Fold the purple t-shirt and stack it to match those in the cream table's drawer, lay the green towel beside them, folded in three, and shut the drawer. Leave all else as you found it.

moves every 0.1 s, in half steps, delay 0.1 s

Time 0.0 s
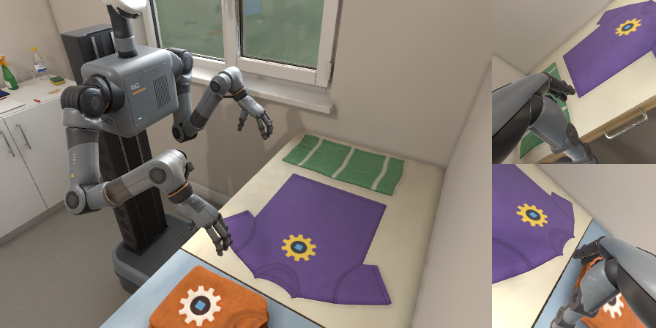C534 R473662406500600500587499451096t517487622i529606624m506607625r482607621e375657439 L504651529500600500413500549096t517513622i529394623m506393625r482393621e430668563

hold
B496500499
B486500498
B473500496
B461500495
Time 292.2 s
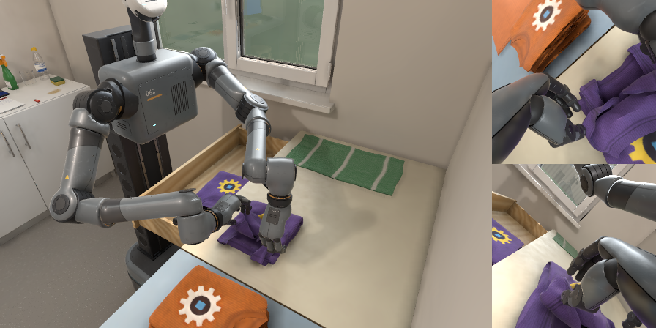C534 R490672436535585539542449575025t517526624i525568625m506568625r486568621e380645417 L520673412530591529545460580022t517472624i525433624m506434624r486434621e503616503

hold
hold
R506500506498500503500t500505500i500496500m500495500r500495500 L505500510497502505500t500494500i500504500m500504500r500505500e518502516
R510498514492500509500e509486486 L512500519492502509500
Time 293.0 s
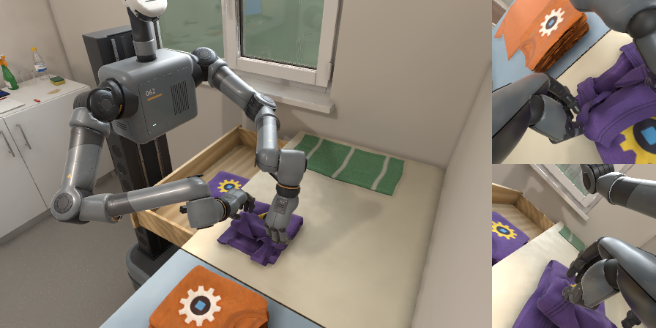C534 R493672440526592529546462580013t517532624i525562625m506561625r486561621e383642414 L523672419520596518550474583010t517465624i525438624m506440624r486440621e511620514

R519496529479502518500t500504500i500496500 L521498537482502517500t500499499m500501500
R519498529480502516500t500508498i500495499m500498499 L523500538482502517500t500494498i500502499m500501499
R521498527480500516500t500502500i500498500m500499500 L523502538482502517500t500499500i500501500m500501500
R521498527480500516500t500506498i500497499m500498499 L521506535483502515500t500498500i500501500m500501500
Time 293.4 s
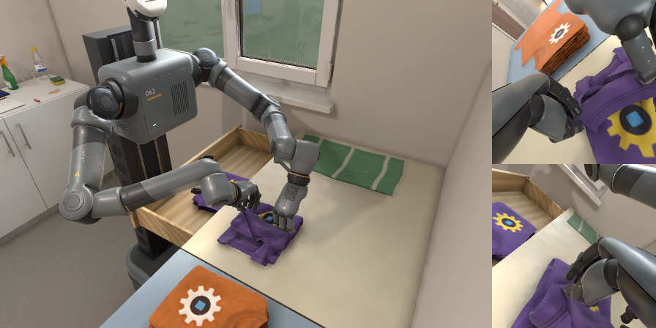C534 R497672446514598513551481584002t517538623i524557624m506557624r487557621e391638411 L528672427508600504553492585003t517461623i524442624m506443624r486443621e516627527

R519504526481502514500t501511496i499494498m500496499 L515512529487502513500t501493498i500504499m500502500
R517512525484502514500t500498500i500501500m500500501 L512516522492500509500t502485494i499509497m500505498
R515516521489500510500t500495502i500502501m500501501 L509516515495500504500t499503501i500500501m500500501
R511516516492500505500 L505512510496500502500t499507502m500498501
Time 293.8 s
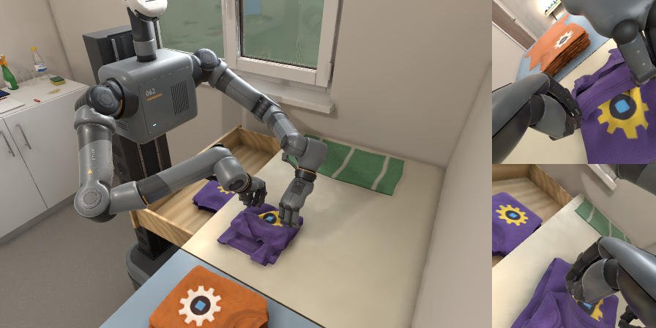C534 R501673451503600500553498585000t517541622i524555624m506555624r487557621e402636410 L531675432500600495553504585000t518455621i524445623m506446623r487443621e517631536

R506510509494500501500m500501500 L501506506
Lm500499500
hold
hold
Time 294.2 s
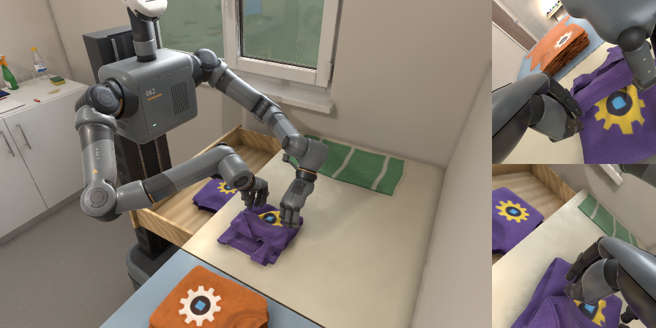C534 R502675453502600497553502585003t517537624i524557625m506556625r487557621e405636411 L531676433499600494553506584003t517463623i524443625m506443625r487443621e517632538

R502504504501500503500 L505502508499500502500
R505510508 L509504513500500504500
R507514512501500503500 L513508517500500504500
R506518509501500506500 L513510520500500504500
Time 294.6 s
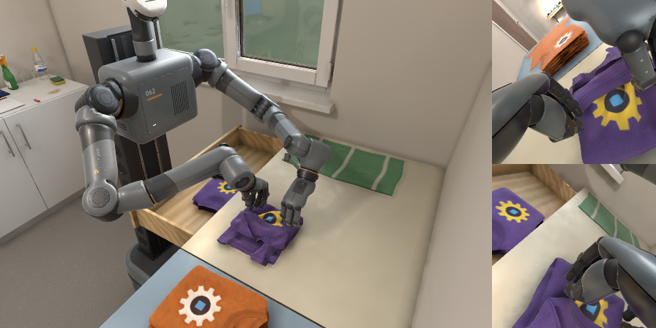C534 R503677454500600497553502585003t517537624i524557625m506557625r487557621e406637411 L532677435498600493553507584003t517463623i524443625m506443625r487443621e517633539

R504522505 L509518515500500504500
R501522503 L505526508
R500522500 L501528503
R500520500 L499524502
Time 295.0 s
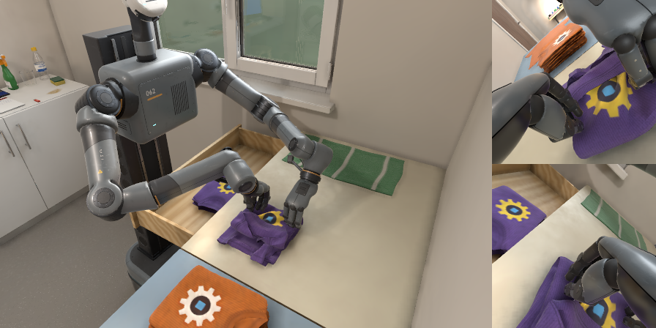C534 R503681455498600498553503585003t517537624i524557625m506557625r487557621e407638413 L534681438495600493553509584003t517463623i524443625m506443625r487443621e516634541

R499514502 L500518500
R500510500 L502512501
R500506500 L502506501
hold
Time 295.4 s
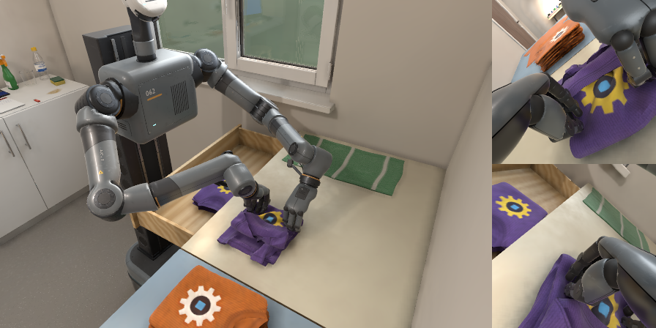C534 R503684455498600498553503585003t517537624i524557625m506556625r487557621e407639414 L534685438495600493553508584003t517463623i524443625m506443625r487443621e516635540

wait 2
L500500500
R500502500 L500502500
R500504500 L500504500
R500506500 L498506499
L498506499
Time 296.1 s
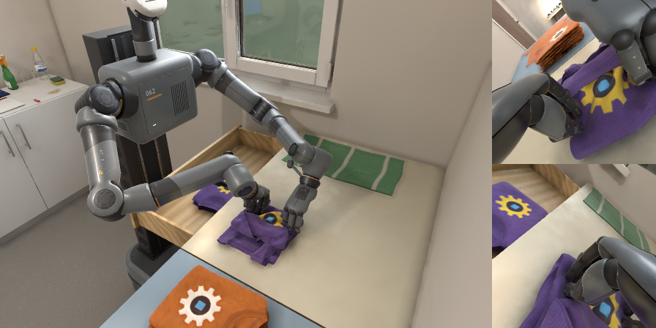C534 R503685455498600498553503585003t517537624i524557625m506556625r487557621e407639414 L534685438495600493553508584003t517463623i524443625m506443625r487443621e515635540

R500504500 L500506500
hold
hold
Rt499500500 Li500500499
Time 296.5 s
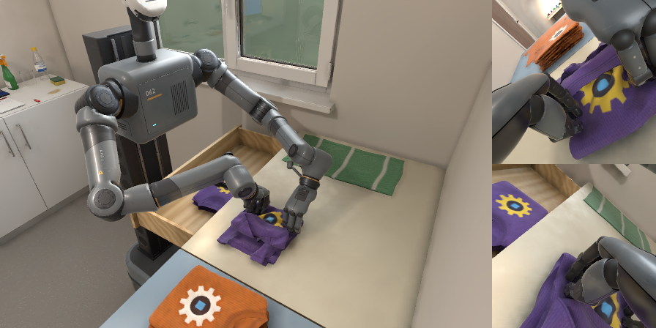C534 R503685455498600498553503585003t517537624i524557625m506556625r487557621e407639414 L534686438495600493553508584003t517463623i524443625m506444624r487443621e515636540

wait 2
R499502497t500495500i501506500m500506500r500505500 Lt501507500i501494500m500493500r500495500
Rt500487499i501513499m500514499r499509500 L498504499t501514500i501487500m500486500r499491500
R498502496t500480499i502521499m500519499r499510500 L497504498t501522500i502480500m500480500r499490500
R498502496t500474498i502526499m500524499r499513500 L498502496t500528499i502474499m500476499r499487500
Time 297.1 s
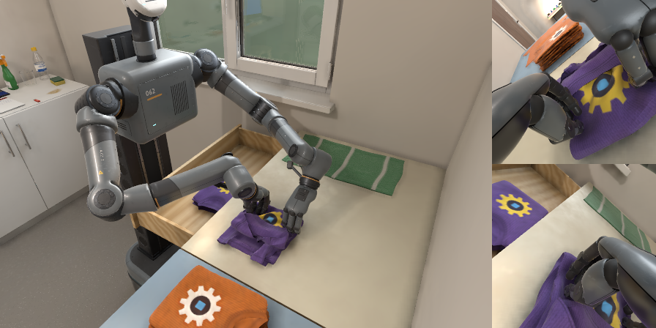C534 R503686455498600498553503585011t517533623i525561624m506561624r486561621e407639414 L534686438495600493553508584011t517466623i525439624m506438624r486439621e515636540

R498504496t501470497i503528498m500528498r499516500 L498502496t500533498i503472498m500472498r499484500
R498504496t501468496i503529496m500530496r498521500 L498504496t500535496i503471496m500471496r498479500
R496502495t501469495i503528495m500529495r498517501 L498504496t500535494i503472495m500481499r498482501
R497502493t501471495i503526495m500527495r498520500 L499504494t500532493i503473495m500488501r498482500
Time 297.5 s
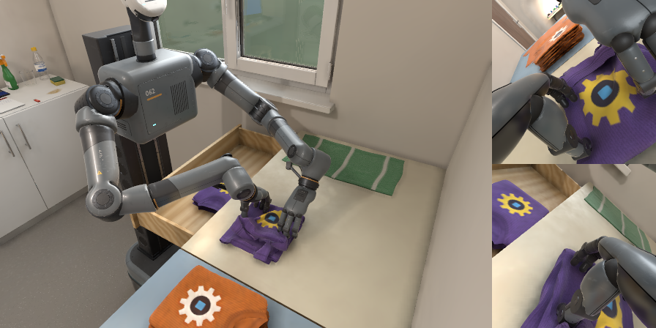C534 R503686454498600498553503585074t517502621i528592622m506592622r484580621e406639414 L533686436495600493553509584073t518497622i528408622m506406622r484420621e515636539

R497502493t501475493i502523494m500522497r498517500 L499504494t500528490i502481495m500494502r498481499
R497502493t501485495i501506500m500502504r499512499 L498502496t500518492i501493498m500496502r499486499
R498500496t499502501i499491505m500491506r499509499 L496502495t499511493i499508504
R496502495t499511505i498486507m500487506 L496502495t499505496i499511505m500498501r500497500
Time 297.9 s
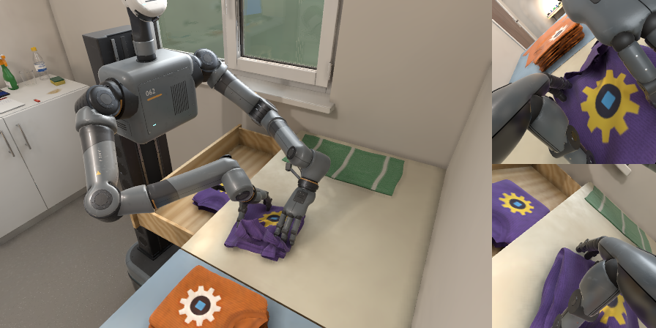C534 R502686452498600498553503585096t519474616i531621616m506620618r483602622e405639413 L532686435495600493553508584096t519526616i530382618m506393624r482396621e515636538

R496504495t498511505 L496502495t498500500i499508504m500499501
R496504495i499495502 L496502495t499494504r500499500
R497504493t499505502m500497501 L496502495t499491505i500501500
R497504493m500497501 L497502493t499490504
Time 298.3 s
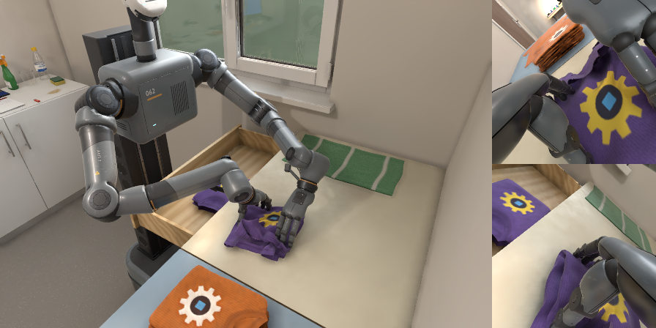C534 R501687451498600498553503585096t517485621i529607623m506609624r482606621e404639413 L532687434495600493553508584096t517528615i529393623m506392625r482393621e514636537

R496504495t500503501m500497501 L497504493t499491504
R496502495m500497501 L497504493t500490504m500501500
R495504492m500497501 L495504492500502500500t500491504
R495504492 L495504492t500490504
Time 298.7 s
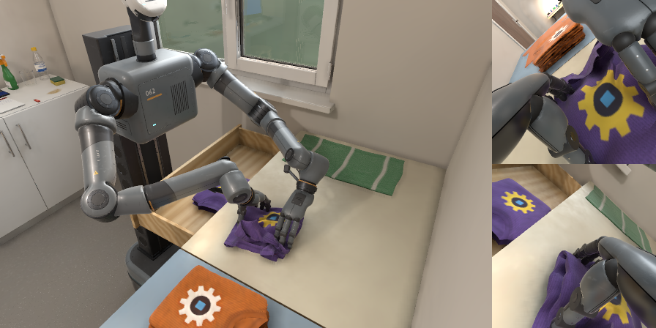C534 R500687450498600498553503585096t517488622i529606623m506608625r482606621e403639413 L531687433496600493553508584096t516520619i529394623m506392625r482393621e514635536

R495504492 L496502495t500490503
R497504493m500497500 L496504495t500490503
R497504493r500501500 L497504493t501491503
R497504493 L495504492
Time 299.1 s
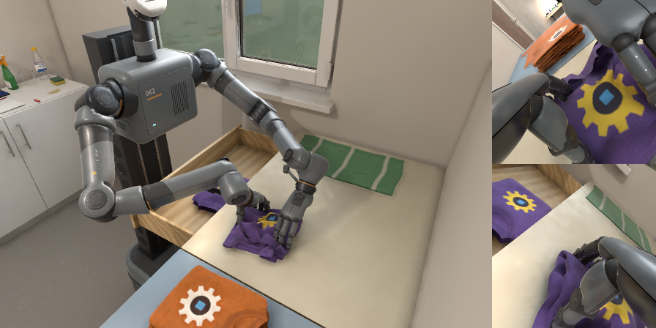C534 R500687449499600498553503585096t517488622i529606623m506607625r482606621e403639412 L530686432496600494554508584096t516513622i529394623m506393625r482393621e514635535

R495504492t500499500r500501500 L495504492t501493502i500501500m500500499
R495504492 L497504493i500503501
R497504493m500498501r500501500 L496504495i500504501
R497504493 L496504495t501496501i500504501
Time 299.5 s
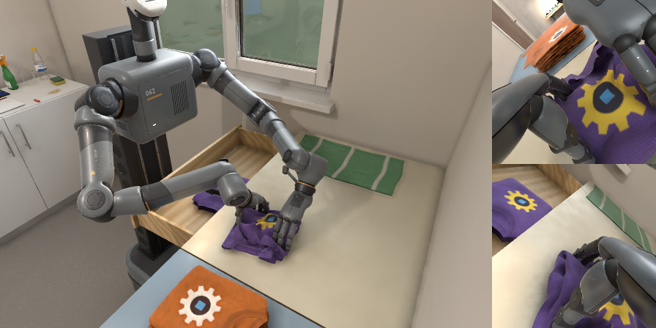C534 R499687448498600498553503585096t517487622i529606623m506607624r482607621e402639412 L530686431496600494554507584096t517510623i529395623m506393624r482393621e514635534

R497502493 L496504495i500504501
R497504493 L496504495t501498500i500504501
R497504493 L497504493i500505501
R496504495t500499500 L499504494t500499500
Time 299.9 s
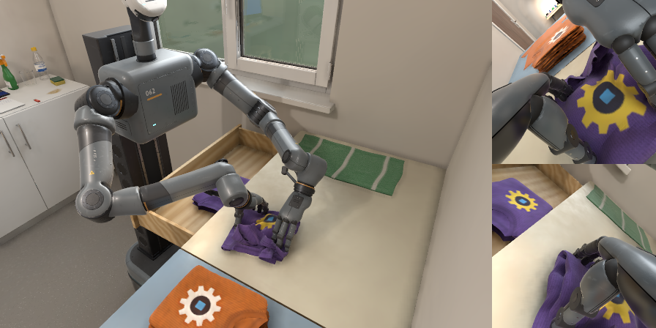C534 R498687447498600498553503585096t517487622i529606623m506607625r482607621e401638412 L529686430496600493554508584096t517509623i529399624m506393624r482393621e513635533

R494504494 L496504495i500504501
R495504492 L496504495i500505502
R497504493 L497504493
R497504493 L497502493i500503501
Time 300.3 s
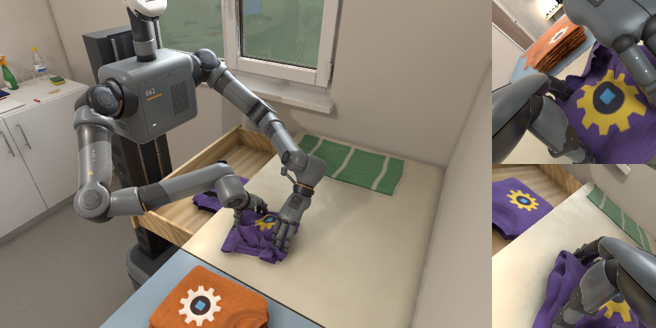C534 R498687446499600498553502585096t517487622i529606623m506607625r482607621e400638411 L528686429496600493554508584096t517511622i528404626m506393624r482393621e513635532

R495504492r500500499 L497502493i500501500
R494504494 L497504493i500499500
R496504495 L496504495i500498499
Lt500497500i500498499
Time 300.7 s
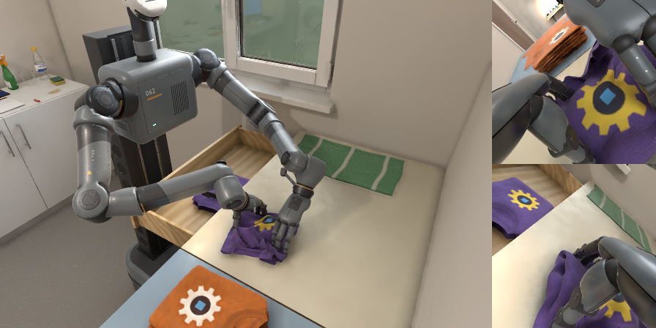C534 R497687445498600498553503585096t517487622i529606623m506607625r482607621e399638411 L527686428496600493554508584095t517511622i528405626m506393624r482393621e513635531

Rt500501500r500500501 Li500497499
hold
hold
Rm500498500 Lm500500501
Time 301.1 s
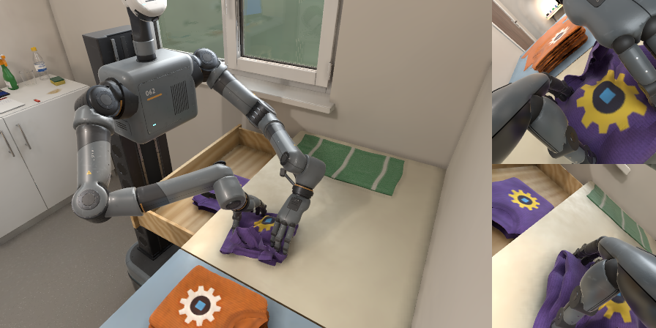C534 R497687444498600498553502585096t517487622i529606623m506607625r482607621e399638411 L527686427496600493554508584095t517509622i528402625m506393624r482393621e513635531

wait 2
Rt501500500
Rt500499499
Rt500498499r500501499
Rt500497499
Rt500496499 Li500501500
Rt500495498m500498501
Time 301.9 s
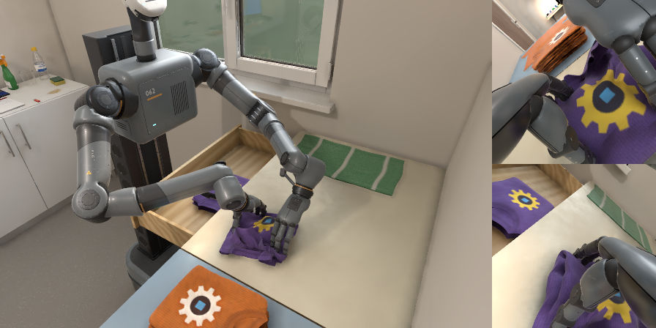C534 R497687444498600498553503585096t517486621i529606623m506607624r482607621e399638411 L527686427496600493554508584096t517510622i528402625m506393625r482393621e513635531

Rt499494498
Rt499495498
hold
Li500501500
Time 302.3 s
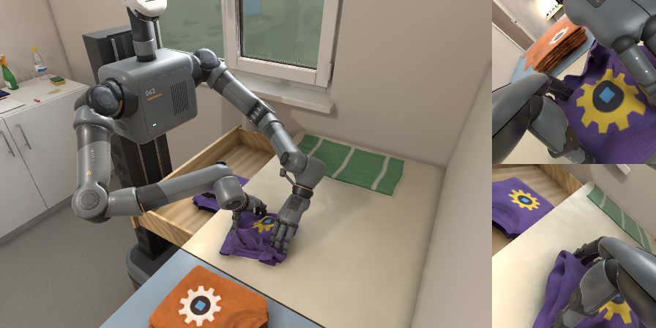C534 R497687444498600498553502585096t516480619i529606623m506607625r482607621e399638411 L527686427496600493554508584096t517510622i528402625m506393625r482393621e513635531

Rt500500499 Lt501498501
Rt501506502
Rt501508503 Li500502501
Lt501498500
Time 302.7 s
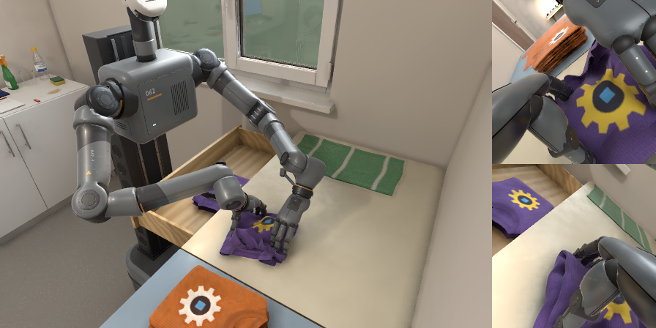C534 R497687444499600498553502585096t516480618i529606623m506607625r482607621e399638411 L527686427496600493554508584096t517510622i528403625m506393625r482393621e512635531

Rt500505502
Rt500504502 Li500502500
Li500501500
Lt500498501
